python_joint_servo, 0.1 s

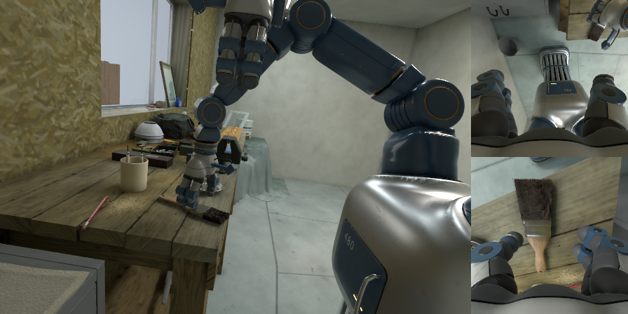R joints -3 54 -5 92 -27 37 -45, 525 -153 65, 1 0 -100, 39 92 1, 71, tips 0 -48 116, 15 46 117, -15 46 117. L joints -25 24 -2 95 -19 70 122, 444 59 355, 0 0 -100, 0 -100 0, 115, tips 0 72 116, 15 -71 117, -15 -71 117. Torso joints 316. Camera 422 424 325, 4 -97 -24, -99 -7 13
right.servo_j([-0.053, 0.949, -0.086, 1.602, -0.474, 0.642, -0.781])
right.gripper.move(0.071)
right.move_thumb(0.000, -0.048, 0.116)
right.move_index(0.015, 0.046, 0.117)
right.move_middle(-0.015, 0.046, 0.117)
left.servo_j([-0.443, 0.418, -0.027, 1.666, -0.328, 1.223, 2.127])
left.gripper.move(0.115)
left.move_thumb(0.000, 0.072, 0.116)
left.move_index(0.015, -0.071, 0.117)
left.move_middle(-0.015, -0.071, 0.117)
torso.move(0.316)

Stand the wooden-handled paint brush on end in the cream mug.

right.servo_j([-0.046, 0.947, -0.087, 1.612, -0.479, 0.634, -0.793])
right.gripper.move(0.072)
right.move_thumb(0.000, -0.047, 0.116)
